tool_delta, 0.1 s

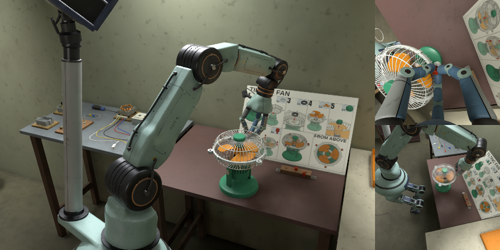R 207 616 1146, -29 96 -4, 96 29 5, 7, tips 0 -14 146, 7 4 143, -11 8 146. Base. Camera 797, -2 45 89, 100 5 0

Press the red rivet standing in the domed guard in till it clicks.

R501500500497499500493t500509496i494496496m510491494 B500500500
